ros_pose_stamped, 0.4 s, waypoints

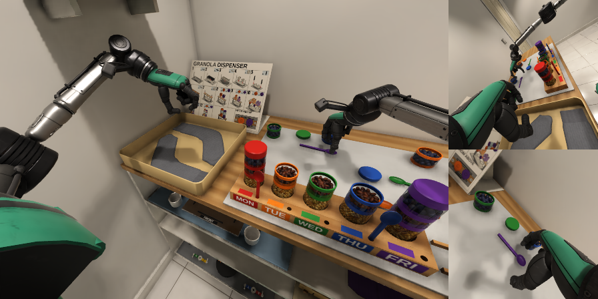R 722 -23 73, 0 2 -100, 96 27 1, 69, tips 15 5 124, 24 89 125, 6 89 126, -10 40 66, -21 40 59. L 495 381 216, 8 -23 -97, -35 91 -24, 16, tips 17 -25 106, 17 -68 108, 6 -43 74, -10 -40 66, -22 -39 59. Base. Head 29 31. Camera 134 39 440, 68 41 -61, 48 -88 -7
right_pose: {position: {x: 0.7224, y: -0.0229, z: 0.0726}, orientation: {x: -0.606, y: -0.795, z: -0.008, w: 0.003}}
right_gripper: {position: 0.0691}
right_thumb: {thumb_x: 0.0150, thumb_y: 0.0046, thumb_z: 0.1242}
right_index: {index_x: 0.0238, index_y: 0.0887, index_z: 0.1254}
right_middle: {middle_x: 0.0065, middle_y: 0.0887, middle_z: 0.1255}
right_ring: {ring_x: -0.0100, ring_y: 0.0400, ring_z: 0.0660}
right_little: {little_x: -0.0212, little_y: 0.0395, little_z: 0.0591}
left_pose: {position: {x: 0.4954, y: 0.3808, z: 0.2161}, orientation: {x: -0.182, y: 0.976, z: -0.120, w: 0.021}}
left_gripper: {position: 0.0155}
left_thumb: {thumb_x: 0.0172, thumb_y: -0.0252, thumb_z: 0.1064}
left_index: {index_x: 0.0174, index_y: -0.0683, index_z: 0.1079}
left_middle: {middle_x: 0.0058, middle_y: -0.0432, middle_z: 0.0739}
left_ring: {ring_x: -0.0095, ring_y: -0.0402, ring_z: 0.0655}
left_little: {little_x: -0.0216, little_y: -0.0389, little_z: 0.0594}
base: {forward: 0.0000, left: 0.0000, turn_left: 0.000}
head: {pan: 0.501, tilt: 0.543}

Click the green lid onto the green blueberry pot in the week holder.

right_pose: {position: {x: 0.7254, y: -0.0195, z: 0.0697}, orientation: {x: -0.606, y: -0.795, z: -0.005, w: 0.004}}
right_thumb: {thumb_x: 0.0148, thumb_y: 0.0042, thumb_z: 0.1243}
right_index: {index_x: 0.0237, index_y: 0.0885, index_z: 0.1254}
right_ring: {ring_x: -0.0101, ring_y: 0.0400, ring_z: 0.0661}
right_little: {little_x: -0.0209, little_y: 0.0396, little_z: 0.0592}
left_pose: {position: {x: 0.4991, y: 0.3846, z: 0.2125}, orientation: {x: -0.182, y: 0.976, z: -0.121, w: 0.018}}
left_gripper: {position: 0.0156}
left_thumb: {thumb_x: 0.0172, thumb_y: -0.0252, thumb_z: 0.1063}
left_index: {index_x: 0.0174, index_y: -0.0683, index_z: 0.1078}
left_middle: {middle_x: 0.0058, middle_y: -0.0432, middle_z: 0.0740}
left_ring: {ring_x: -0.0095, ring_y: -0.0402, ring_z: 0.0656}
left_little: {little_x: -0.0215, little_y: -0.0388, little_z: 0.0593}
base: {forward: 0.0544, left: 0.0450, turn_left: 0.005}
